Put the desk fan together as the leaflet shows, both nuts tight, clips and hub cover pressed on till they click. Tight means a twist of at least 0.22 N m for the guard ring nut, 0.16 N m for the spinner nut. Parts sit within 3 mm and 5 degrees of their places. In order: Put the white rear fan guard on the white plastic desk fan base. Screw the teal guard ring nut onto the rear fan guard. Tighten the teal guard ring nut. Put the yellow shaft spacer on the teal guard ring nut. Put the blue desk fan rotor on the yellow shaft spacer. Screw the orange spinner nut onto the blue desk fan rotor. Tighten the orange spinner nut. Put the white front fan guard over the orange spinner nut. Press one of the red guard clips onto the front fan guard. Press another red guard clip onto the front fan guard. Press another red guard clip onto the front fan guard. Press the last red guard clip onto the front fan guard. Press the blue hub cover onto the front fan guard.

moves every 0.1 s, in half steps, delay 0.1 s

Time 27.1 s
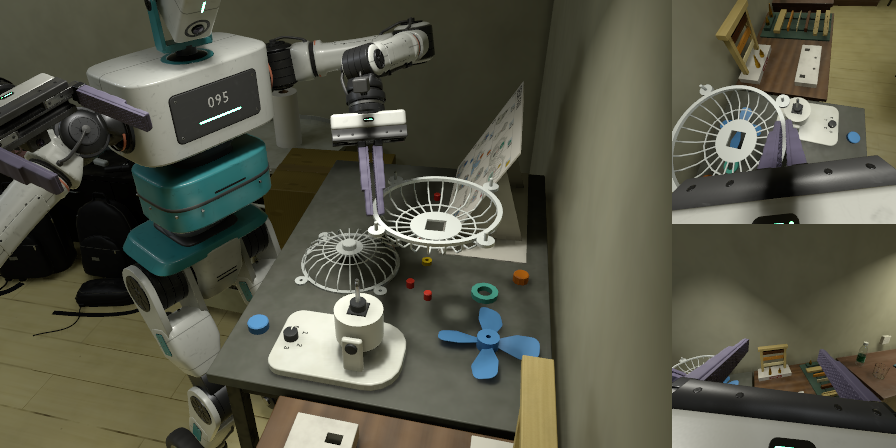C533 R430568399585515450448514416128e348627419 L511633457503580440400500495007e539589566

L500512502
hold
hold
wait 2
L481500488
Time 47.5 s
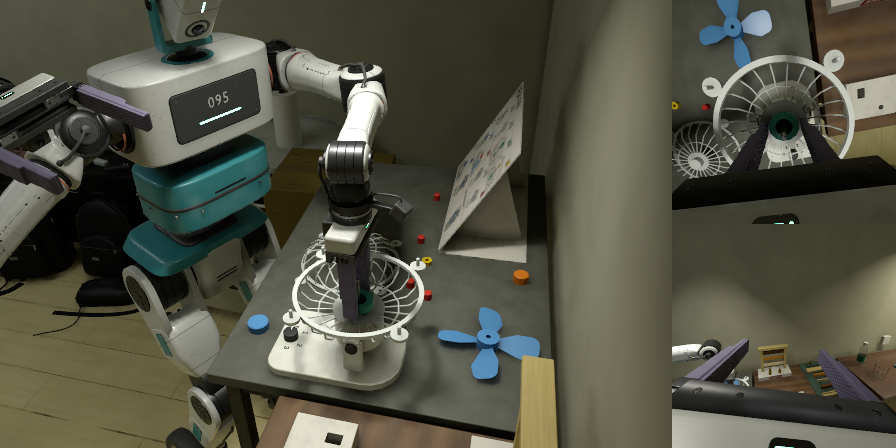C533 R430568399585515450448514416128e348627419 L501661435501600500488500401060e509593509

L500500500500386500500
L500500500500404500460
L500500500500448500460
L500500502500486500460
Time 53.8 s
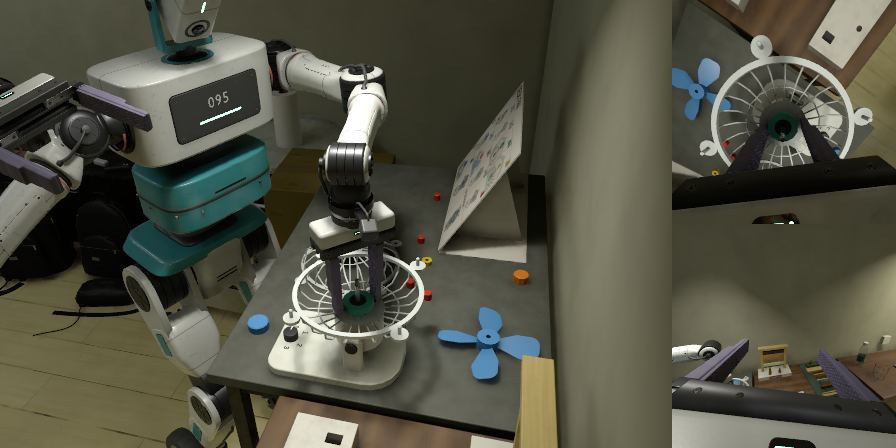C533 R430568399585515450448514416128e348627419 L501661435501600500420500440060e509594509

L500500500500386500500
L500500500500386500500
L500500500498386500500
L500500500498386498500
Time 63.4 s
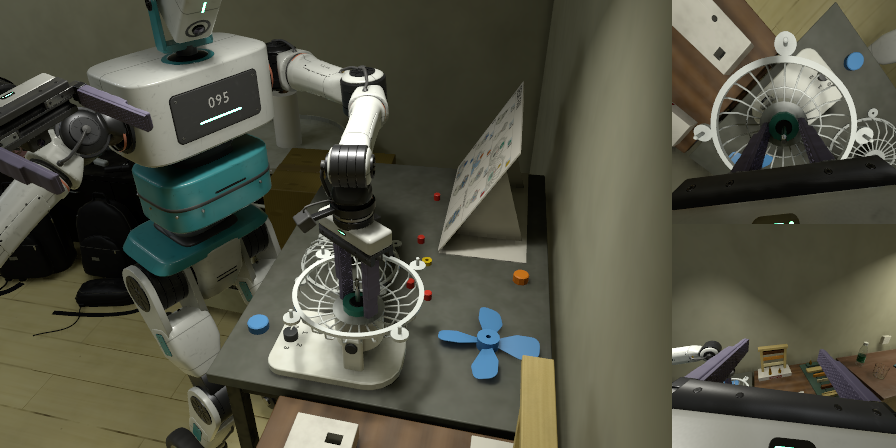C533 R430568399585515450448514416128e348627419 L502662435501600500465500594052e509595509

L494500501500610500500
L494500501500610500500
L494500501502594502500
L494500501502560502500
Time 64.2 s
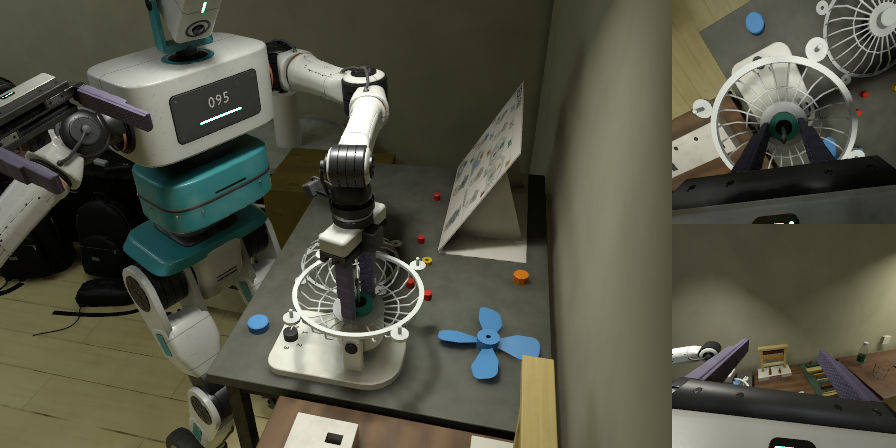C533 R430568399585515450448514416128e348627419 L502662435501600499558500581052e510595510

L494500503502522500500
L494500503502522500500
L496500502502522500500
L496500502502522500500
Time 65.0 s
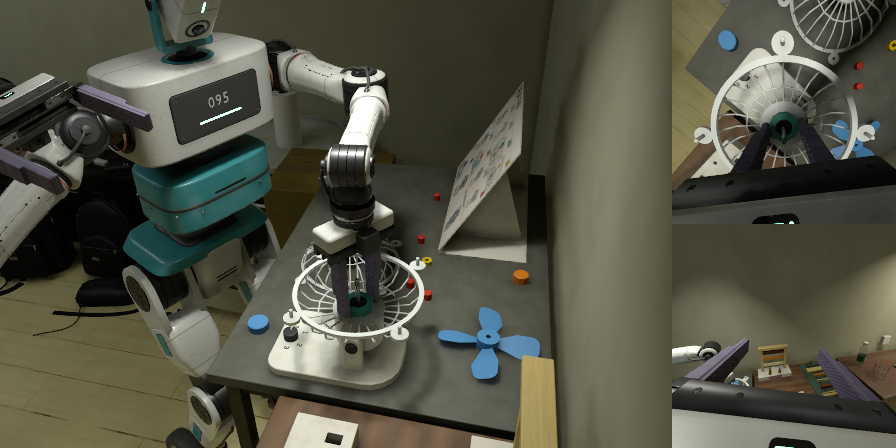C533 R430568399585515450448514416128e348627419 L502662435501600499583500556052e510595510

L496500502502522500500
L500500500500494500500
hold
hold
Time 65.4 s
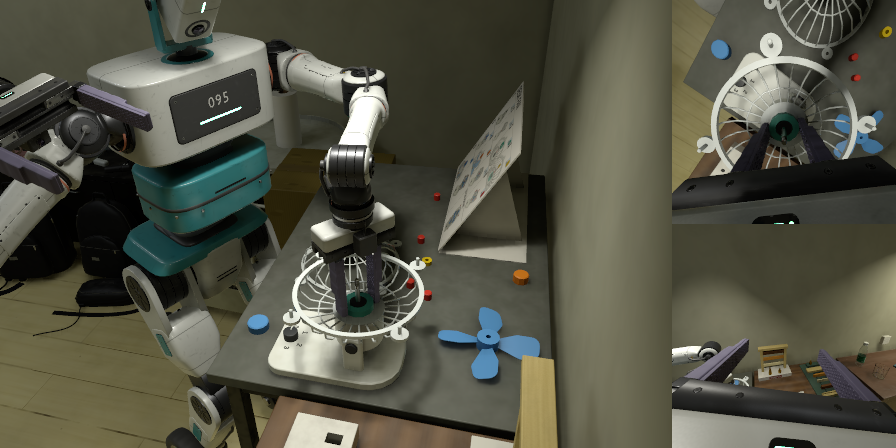C533 R430568400585515450448514416128e348627419 L502662435501600499585500553053e510595510

hold
hold
L500500498500502500500
L500500498500508500500
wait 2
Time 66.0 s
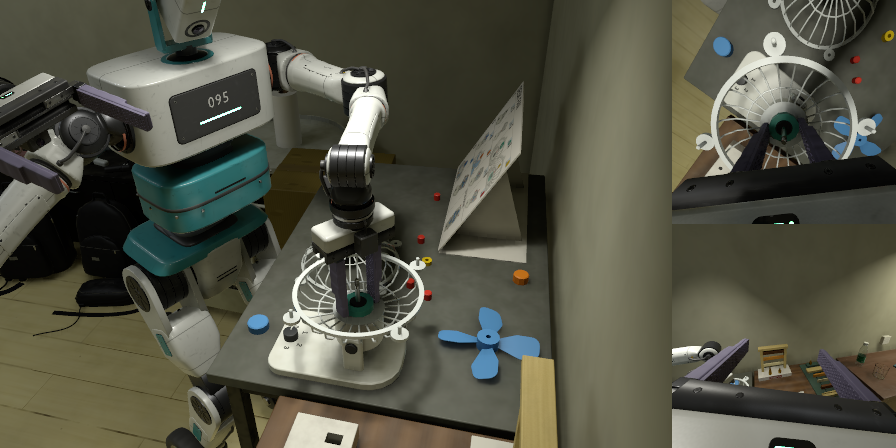C533 R430568400585515450448514416128e348627419 L502662435501600500585500552053e510595510

L500500500498506500510
L500500500498506500507
hold
hold
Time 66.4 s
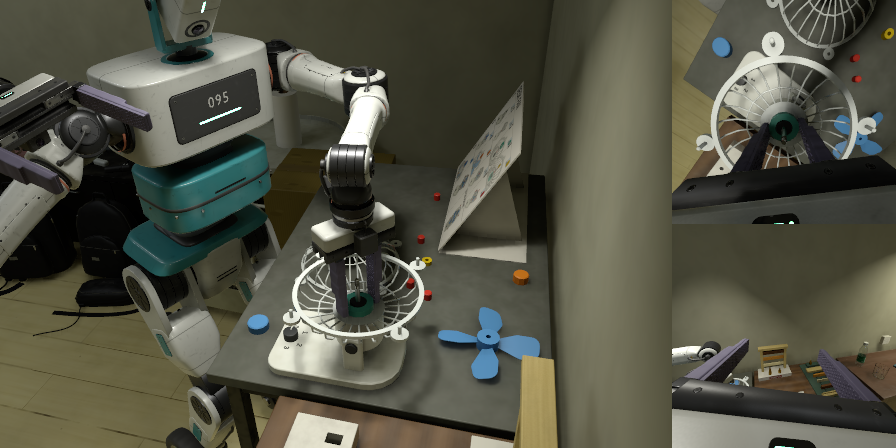C533 R430568399585515450448514416128e348627419 L502662435501600499586500551056e510595510

hold
hold
L500500500
hold
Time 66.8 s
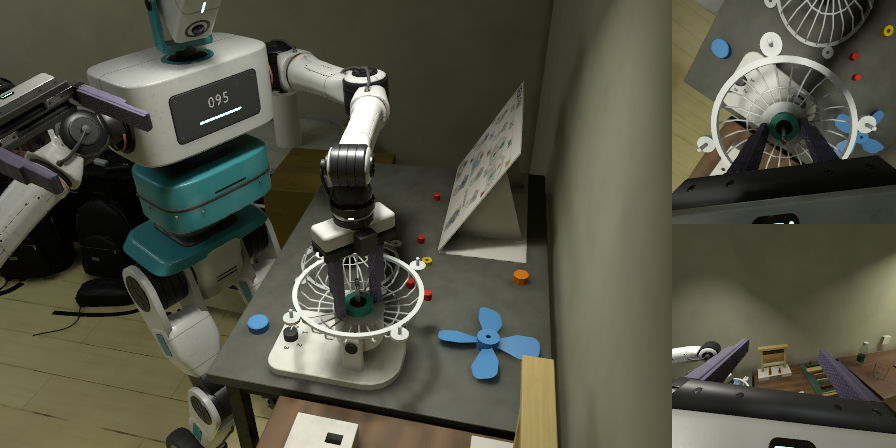C533 R430568399585515450448514416128e348627419 L502662435501600499587500550059e510595510

hold
L500474500
L500444500
L500416500
L502406504502494500500
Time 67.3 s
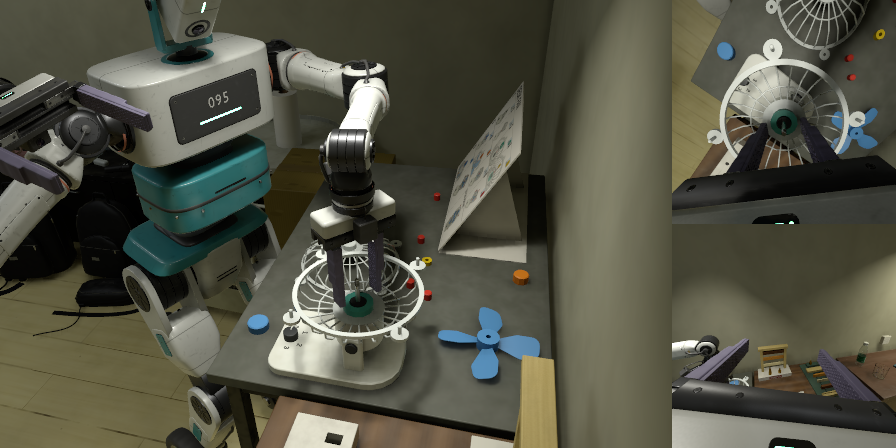C533 R430568399585515450448514416128e348627419 L502652435501600499587500550059e510590510

L506416518504470504500
L511440533507444505496
L516468543509430507500
L517490545509426509494
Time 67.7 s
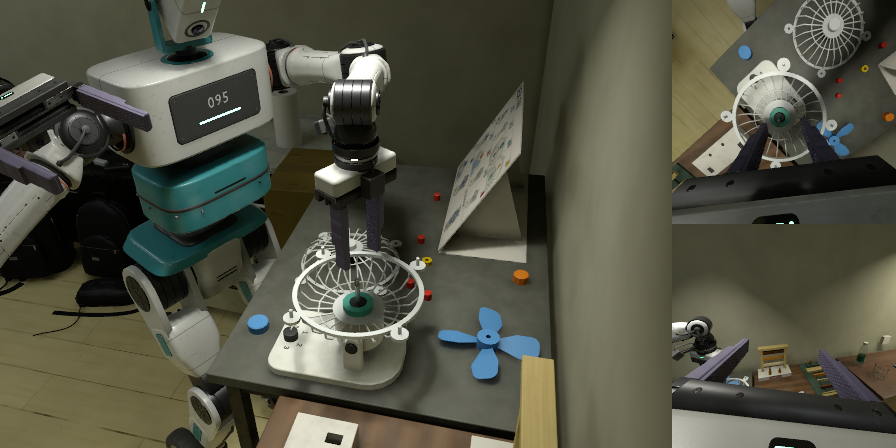C533 R430568400585515450448514416128e348627419 L504638441497600502564500577059e512583513

L516504543507426511500
L514508543505426512500
L516512541503426512500
L516514541501426512496
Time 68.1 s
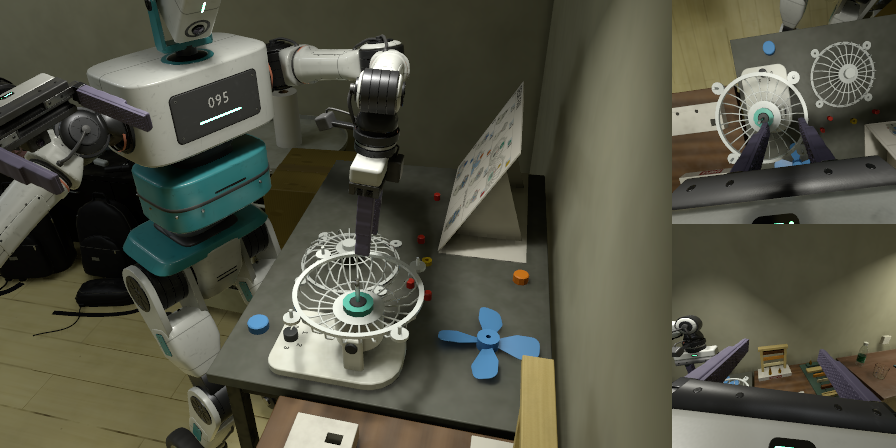C533 R430568399585515450448514416128e348627419 L507639450487599501513500599053e522585523

L516518539499424512500
L516518539499424512500
L518520538497426512500
L518522536495426513497
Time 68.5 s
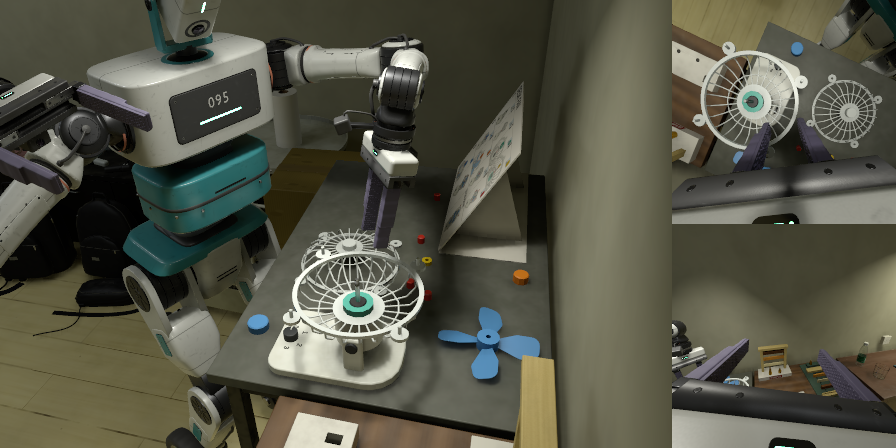C533 R430568399585515450448514416128e348627419 L512644460481597489451500587046e532590538

L520522536493426511500
L520524536493426509500
L522526536491424507500e520506582
L524528536491424507496
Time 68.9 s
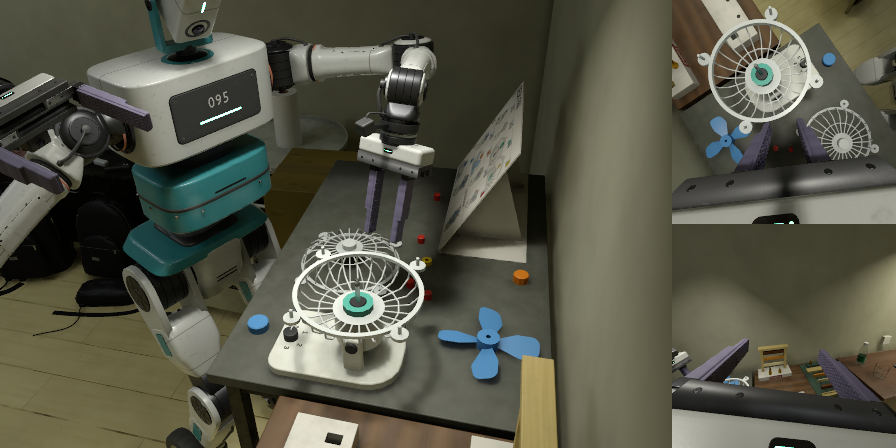C533 R430568399585515450448514416128e348627418 L515649466485595474415501553046e539593557

L524526536489426507500
L526528538488426505500
L526530540490426501500
L526530540490426501500
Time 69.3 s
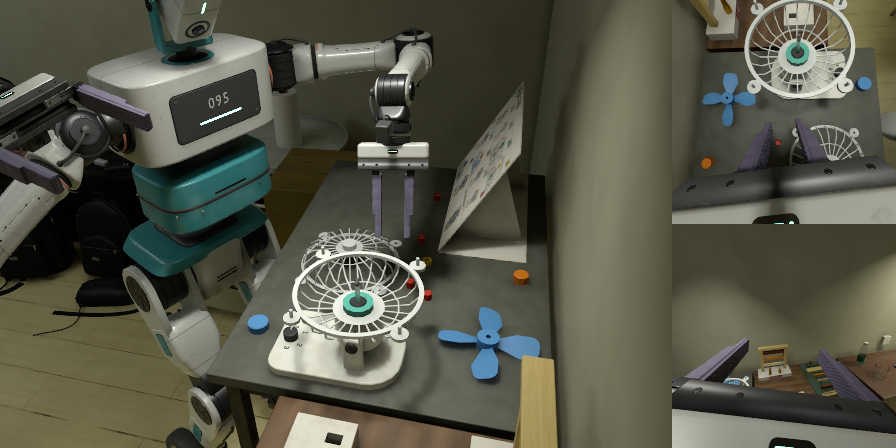C533 R430568400585515450448514416128e348627418 L522656476504592461400501493042e540595573

L528530539488424499500
L530532543490424497500
L531534545489424495500
L529536545491424493500
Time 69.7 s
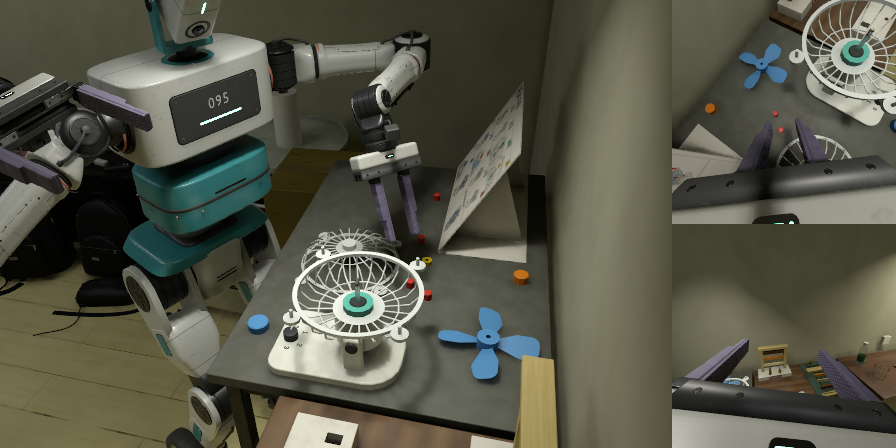C533 R430568400585515450448514416128e348627418 L528663486529588462420500440042e540599579

L529536547491424493500e499520474
L529536547493426491500e500524464
L527540550495426490500e500530456
L525542548495428490500e497536452
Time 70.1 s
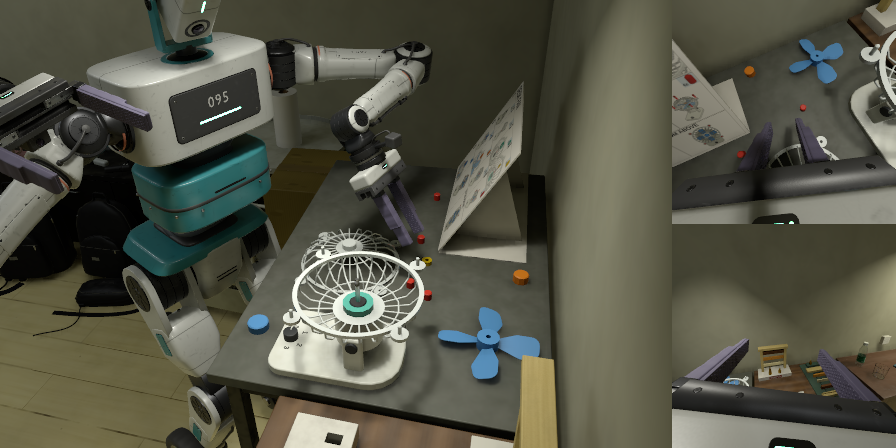C533 R430568400585515450448514416128e348627419 L533670495549584478458501409042e540605573

L520538542497440490500e496532458
L516536535499452492500
L510528523499468494500
L505522514500482498500
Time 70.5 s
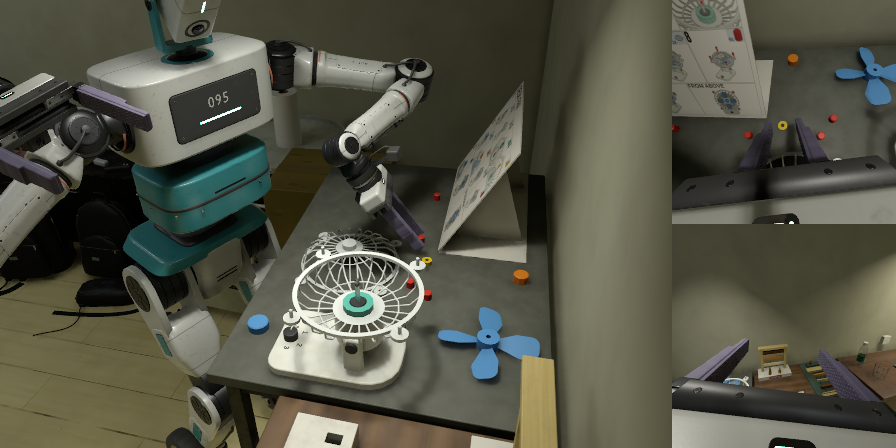C533 R430568399585515450448514416128e348627419 L537678502559581496493500400042e539611566

hold
hold
hold
hold
L506520497
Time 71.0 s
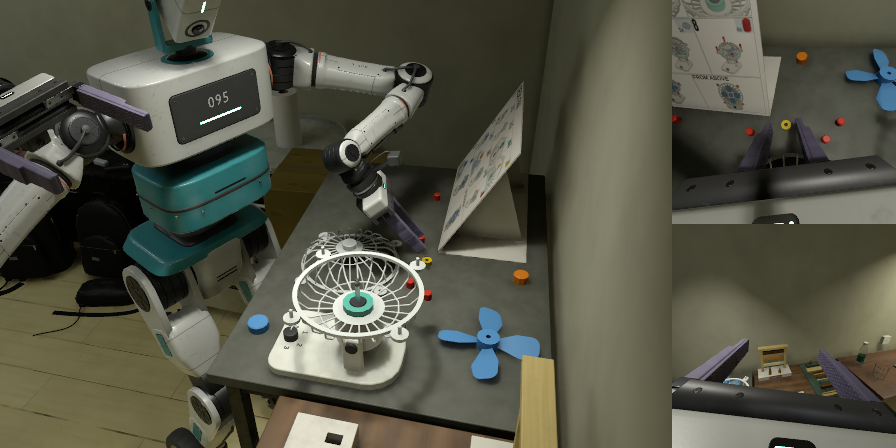C533 R430568399585515450448514416128e348627419 L537679503559580498496500400042e539612565

L514538497
L520544498
L520540498498500500500
L514528499
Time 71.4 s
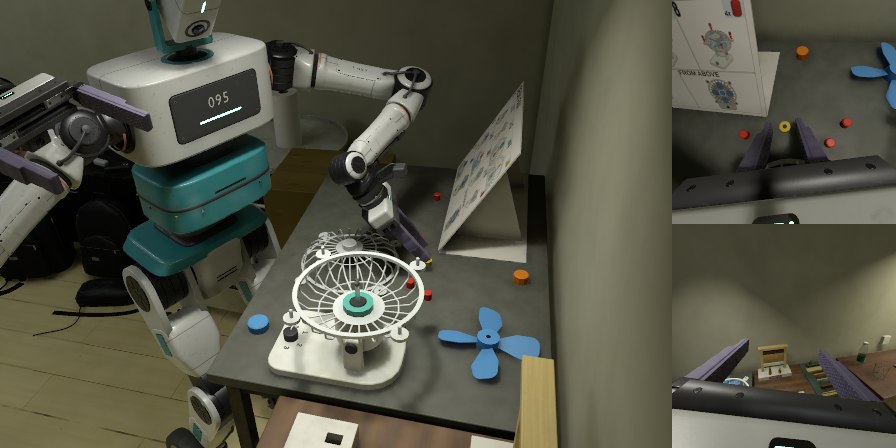C533 R430568399585515450448514416128e348627419 L541688502559580498497500400042e538616566

L510518501
hold
L502502500
hold
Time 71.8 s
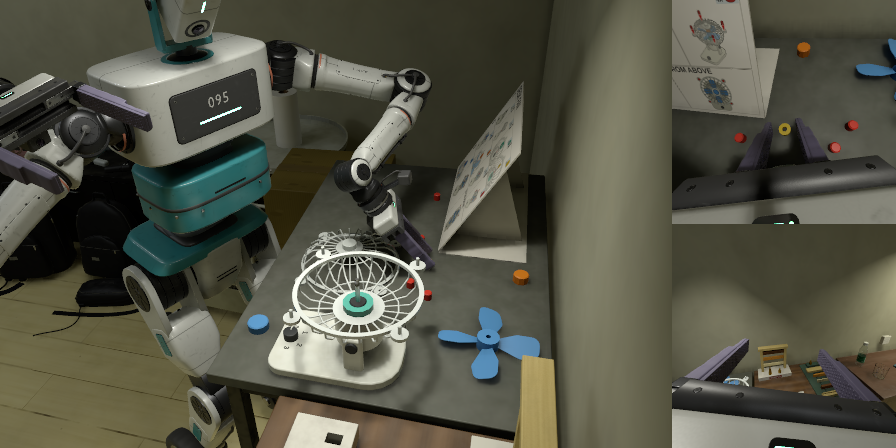C533 R430568399585515450448514416128e348627419 L542690502559581498497500400042e538616567

hold
L500500500500500500460
L500500500502500500460
L500500500502500500460
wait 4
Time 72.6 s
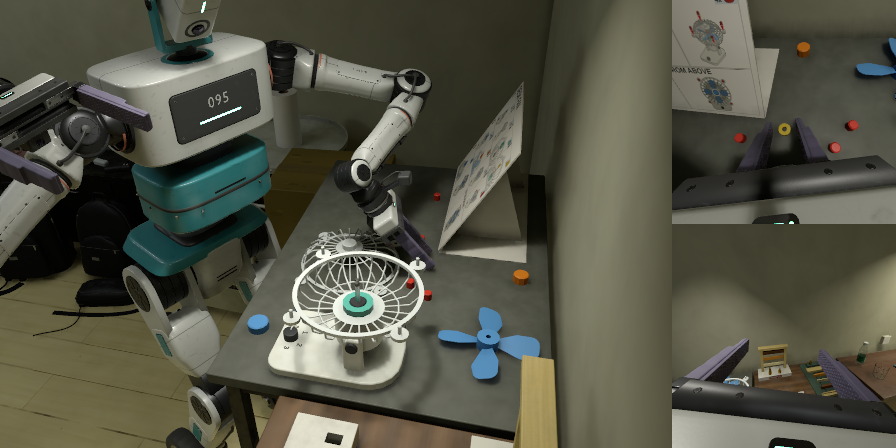C533 R430568399585515450448514416128e348627419 L542690502559581498497501400042e538616567

hold
L498500500500500500470
hold
L500500500
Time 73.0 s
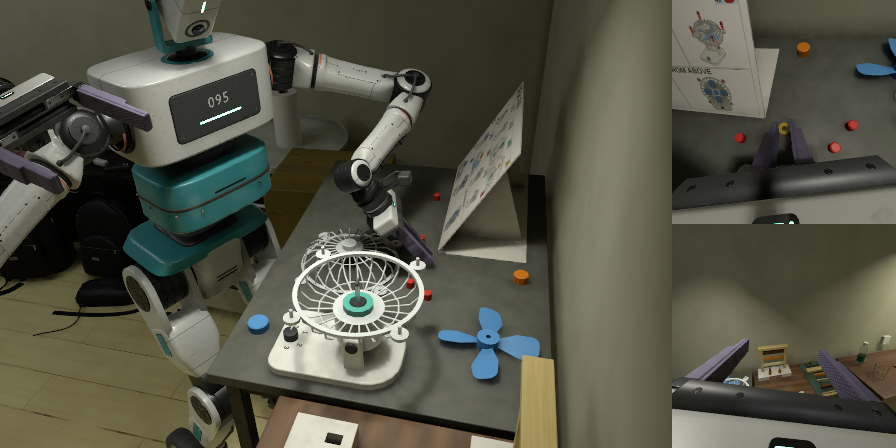C533 R430568399585515450448514416128e348627419 L542690502559581498497501400019e538616567

hold
hold
L500474498
L495444492500504500500
L488422477500512500500e507460491
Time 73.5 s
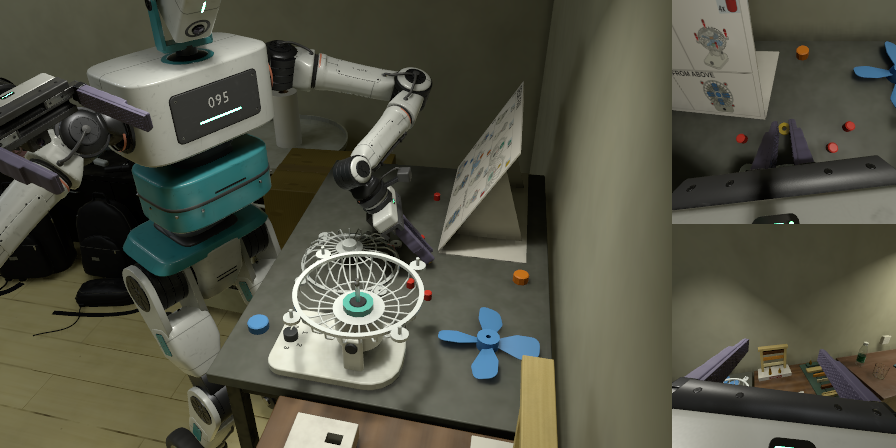C533 R430568399585515450448514416128e348627419 L542684502559581497495500400019e538614567

L480410462500520500500e506452481
L471408447500528500500e503454474
L466414437500532500500e501456468
L463422431500536498500
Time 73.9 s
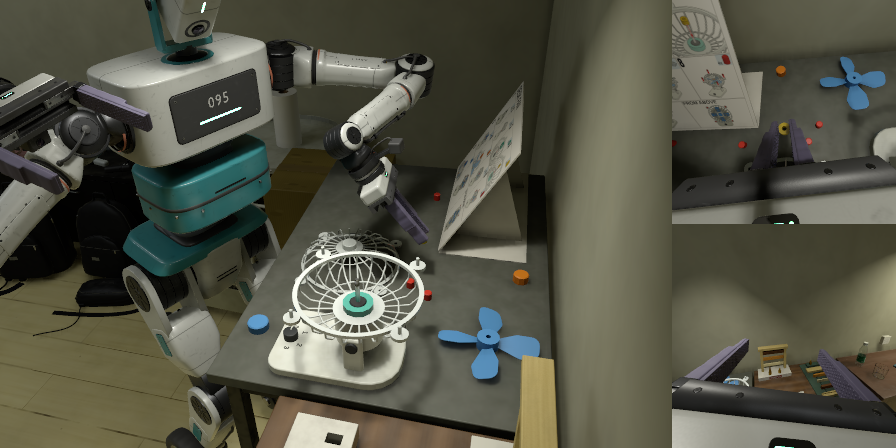C533 R430568400585515450448514416128e348627419 L536665491558580486476500403019e539604562

L461430430500538500500
L461438430500536500500
L463442429500536500500
L461446430498538500500
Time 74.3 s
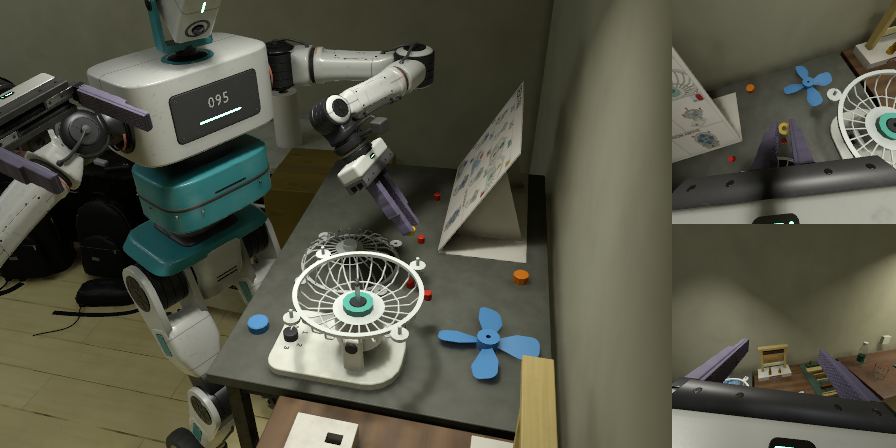C533 R430568399585515450448514416128e348627419 L526649473551580469447501415019e538597554

L459450432498538500500
L461454432500536500500
L459458430500536500500
L459464432498538500500e489478475
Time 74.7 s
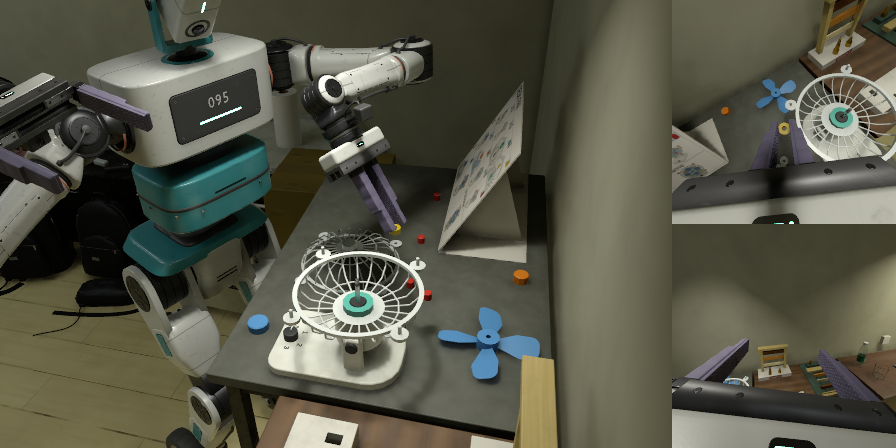C533 R430568399585515450448514416128e348627419 L517639458540581456426501433019e536592547

L459468432498538500500
L459474434498536500500
L459480434500536500500
L459492434500538500500
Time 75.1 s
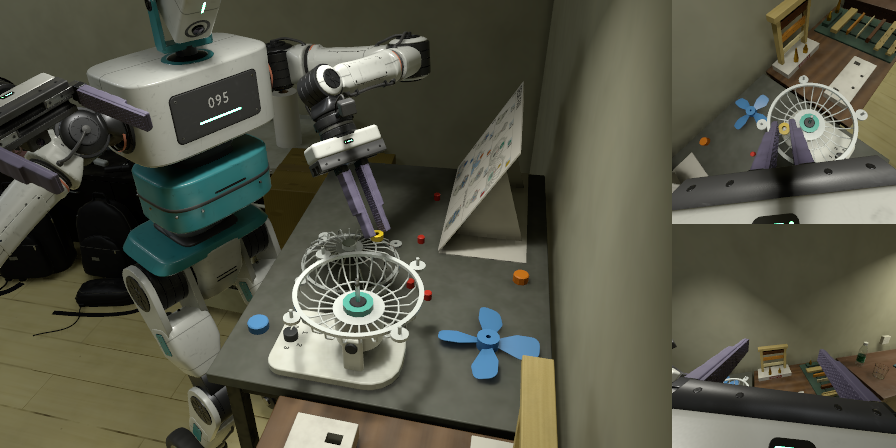C533 R430568399585515450448514416128e348627418 L508634443527581447410501456019e534589541

L462504438498536500500
L469524451498528500500
L476538464498520500500
L488536479500512500500
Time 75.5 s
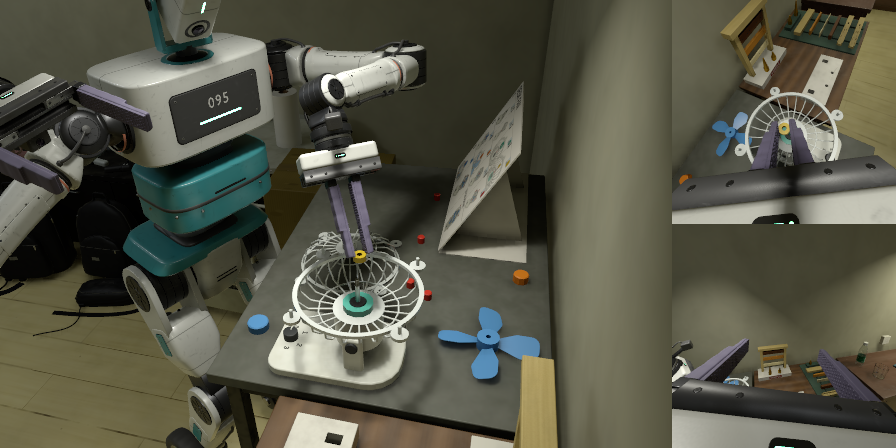C533 R430568399585515450448514416128e348627418 L502640434516580443403501475019e531593536

L495526492
hold
hold
hold
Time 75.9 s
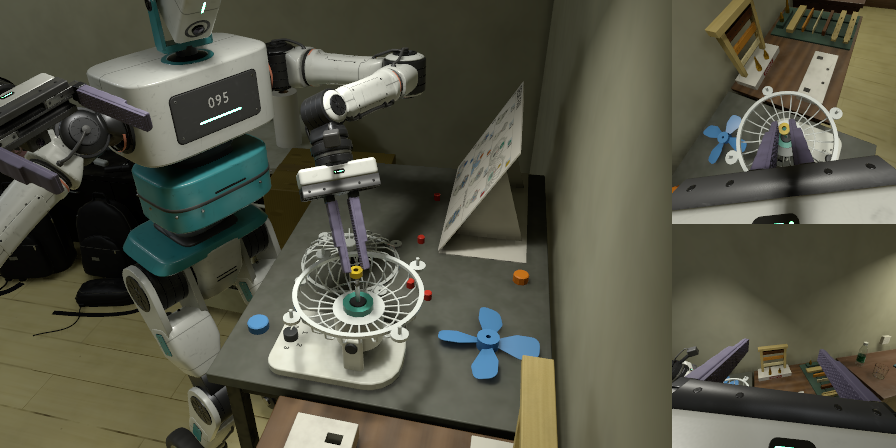C533 R430568399585515450448514416128e348627418 L502642433515581443403501476019e531595535

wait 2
L502504500
L502508502
L502510504
L500510504
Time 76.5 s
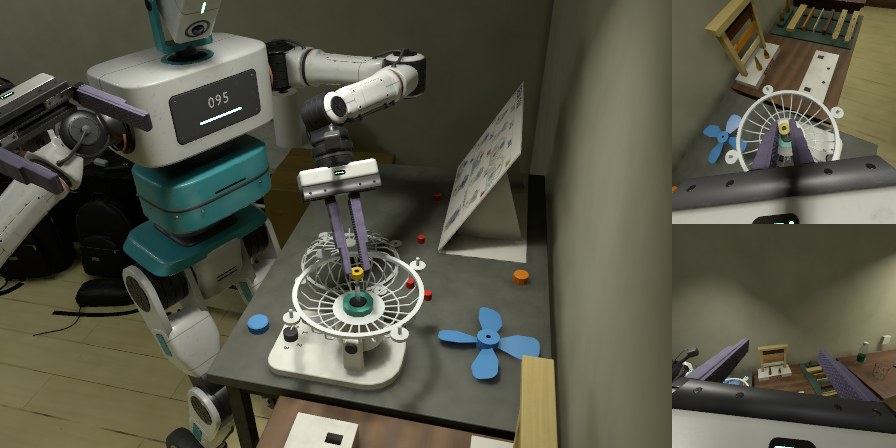C533 R430568399585515450448514416128e348627418 L502643433515580443403501475019e532596536

L500512504
L500512502
L500510500
L500510500
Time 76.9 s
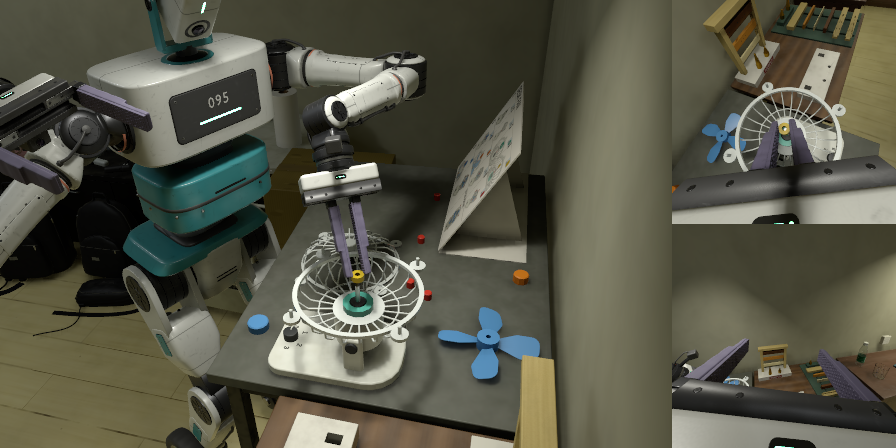C533 R430568400585515450448514416128e348627418 L502645434515580442403501476019e532597536

L502514500
L502512500
L502510500
L502510500
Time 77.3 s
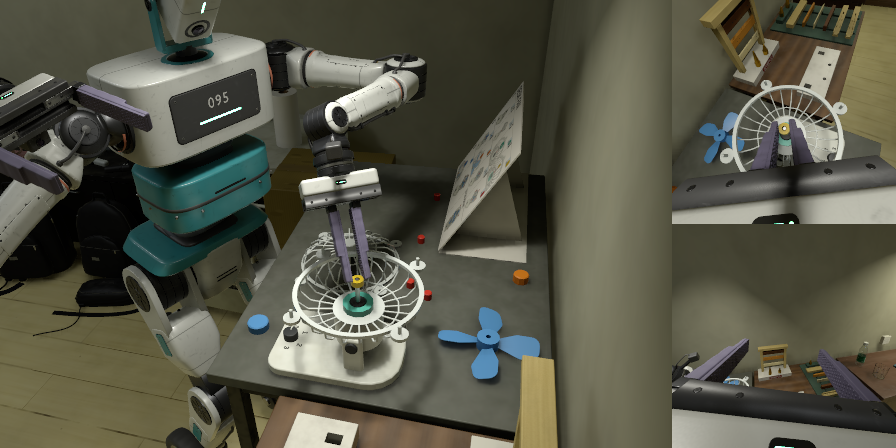C533 R430568399585515450448514416128e348627418 L502648434515580443403501476019e532599536

L502510500
L500500500
hold
L502500500500500500500
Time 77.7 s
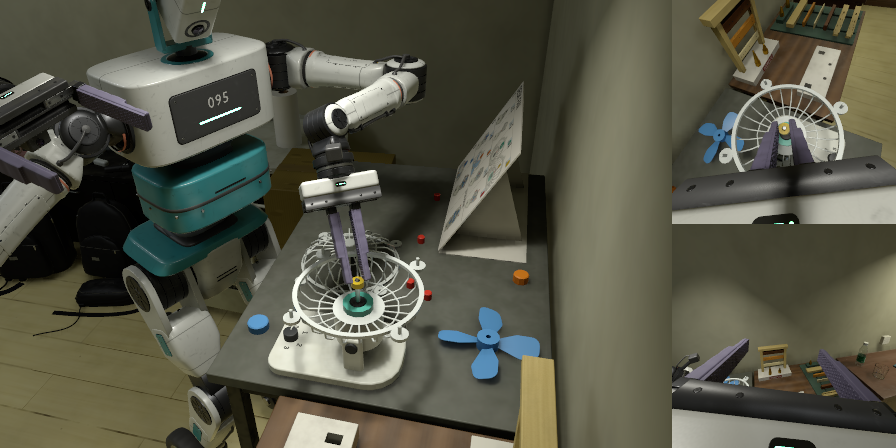C533 R430568399585515450448514416128e348627418 L502648434515580443403501475019e532599536

hold
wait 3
L502502502
L500502504
hold
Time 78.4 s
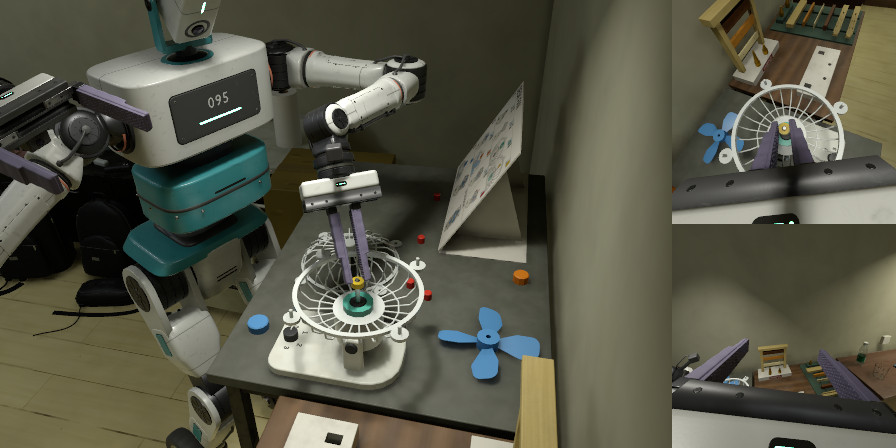C533 R430568399585515450448514416128e348627418 L502648434515580442403500476019e532599536

L500502502
L500502500
L500502498
L502502498
hold
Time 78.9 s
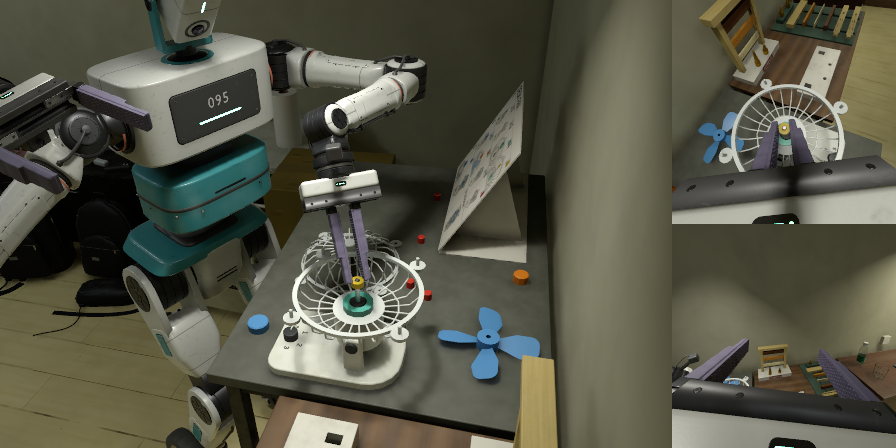C533 R430568400585515450448514416128e348627418 L502648434515580442403501476019e532599536

L504502500
hold
L504502502
L504502504
hold
L502502504
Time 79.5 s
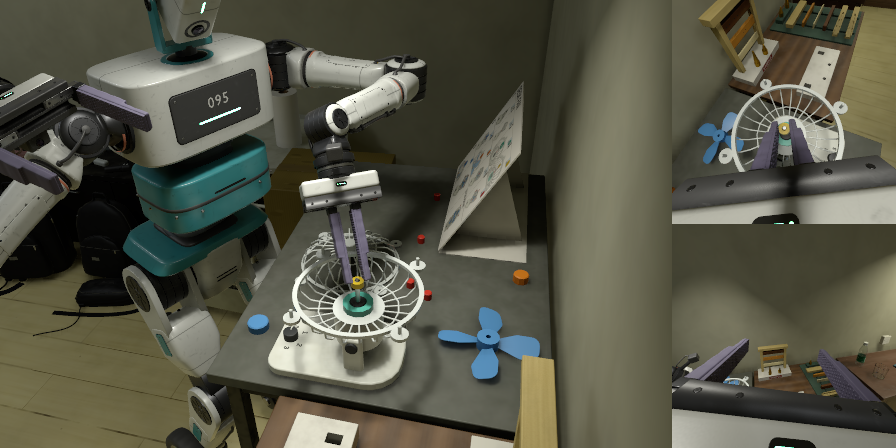C533 R430568399585515450448514416128e348627418 L502648434515580442403500476019e532599537

L502506504
L502510504
L502514502
L502520502
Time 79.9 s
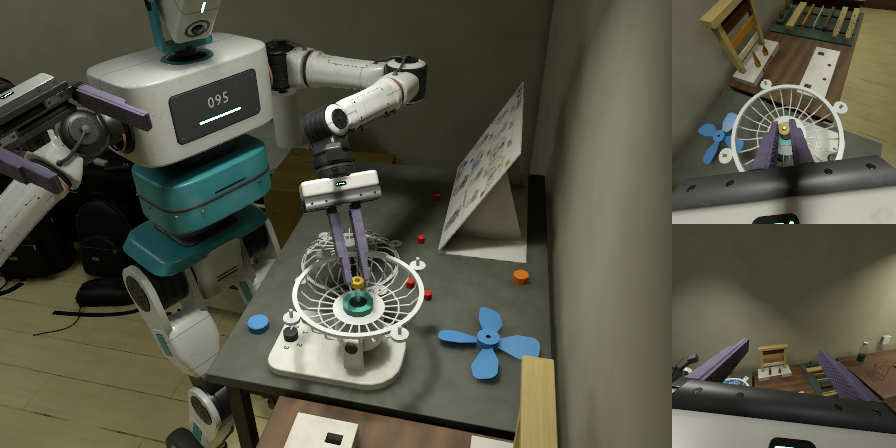C533 R430568400585515450448514416128e348627418 L502648434515579441403500476019e532599537

L502524502
L502502500502500500500
L502502502504500502500
hold
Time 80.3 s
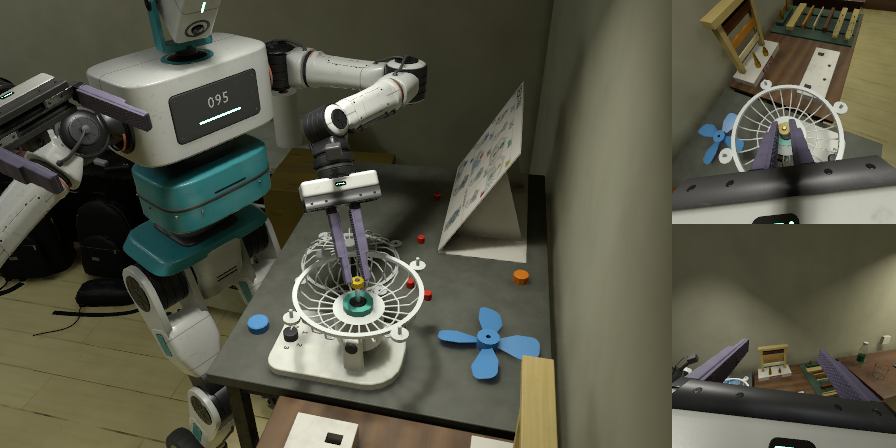C533 R430568399585515450448514416128e348627419 L502648434514580442403500476019e532599537

hold
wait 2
L500502502
L500504504502498500500
L500506504
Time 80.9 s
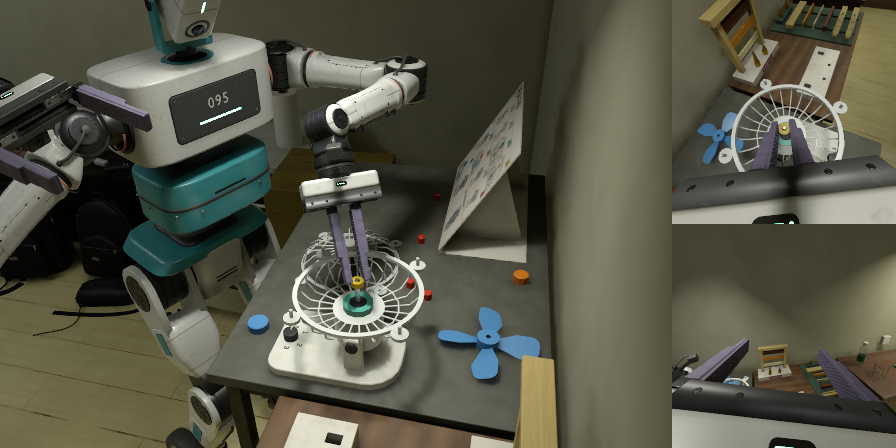C533 R430568399585515450448514416128e348627418 L502648434515580442403500475019e532599537

L500508504
hold
hold
L500508502
L500510502
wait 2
L500508500
L500508502
hold
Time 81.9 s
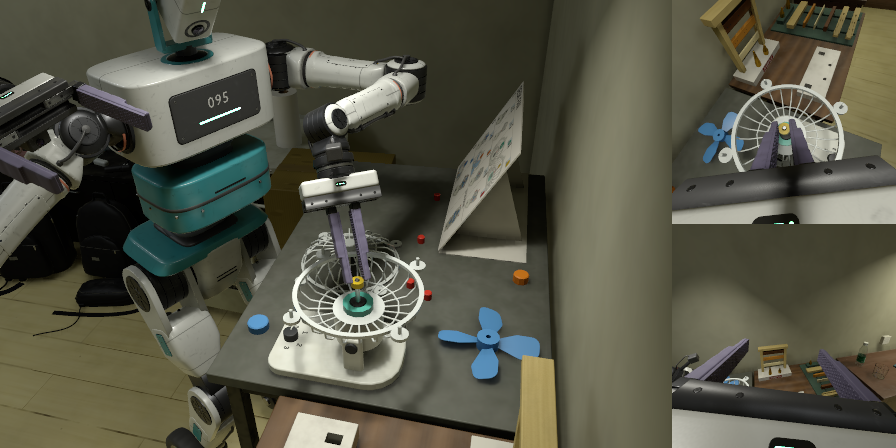C533 R430568399585515450448514416128e348627419 L502648434515580442403500475019e532599536

hold
L500508504
L502508502
L502508500
hold
L500510500
hold
L500508498
L498508500
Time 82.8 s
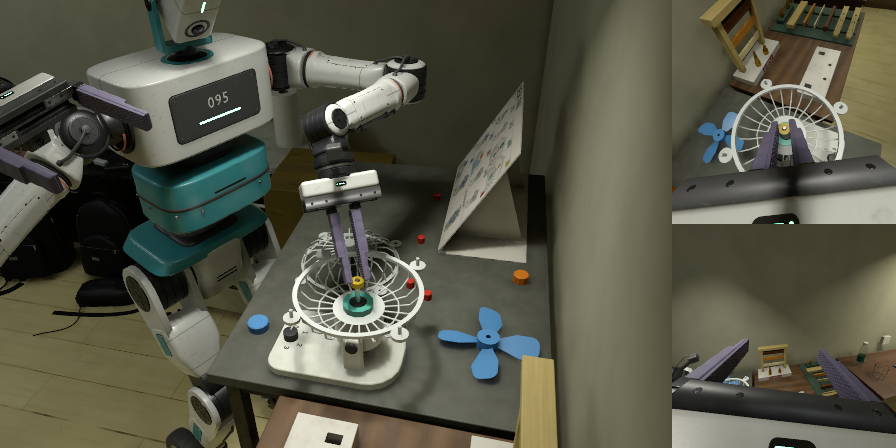C533 R430568400585515450448514416128e348627418 L502648434515580442403500475019e532599536

L496508500
hold
L496508502
L496508504
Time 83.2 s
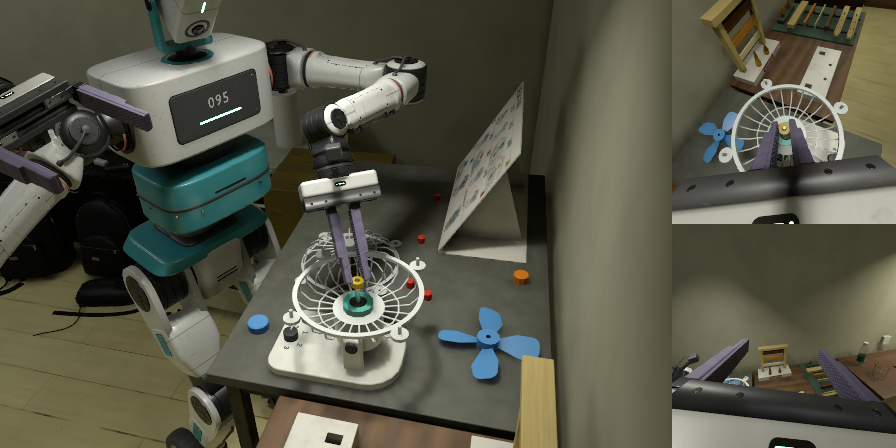C533 R430568399585515450448514416128e348627418 L502648434516580442403501475019e532599536

hold
L499508506
L501508506
hold
L503510506
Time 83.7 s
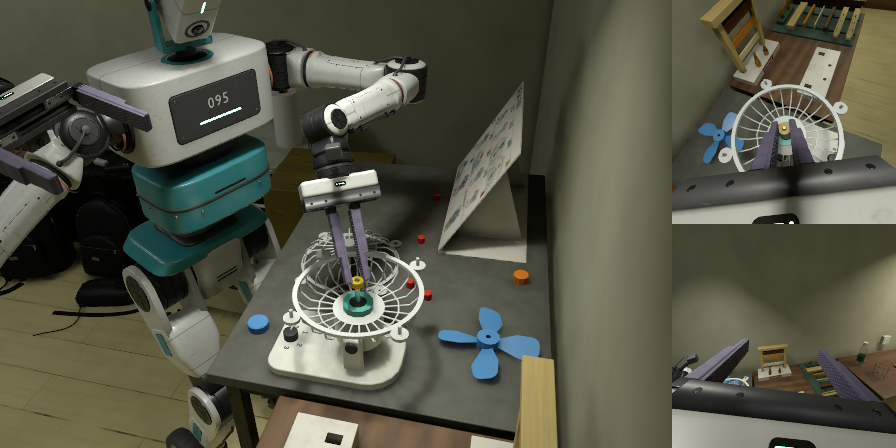C533 R430568399585515450448514416128e348627418 L502648434515580441403500475019e532600537

L505510506
L507510505
L506510503
L508510501
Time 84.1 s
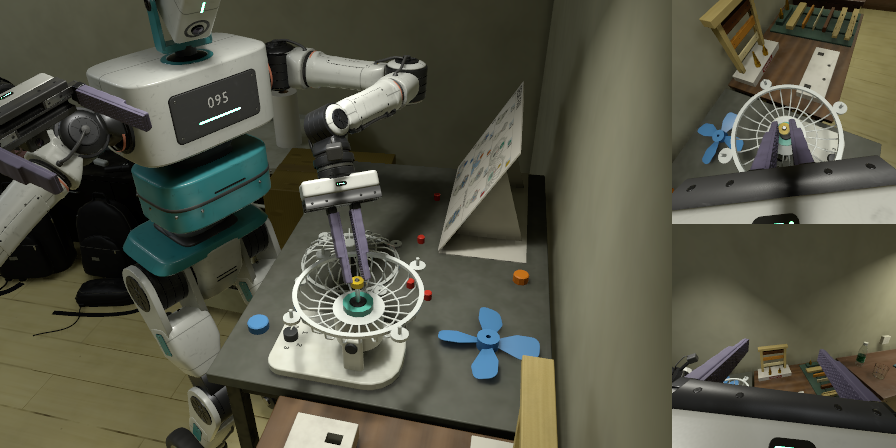C533 R430568400585515450448514416128e348627419 L502648434514580441403500476019e532600537

hold
L508510499
L508508497
hold
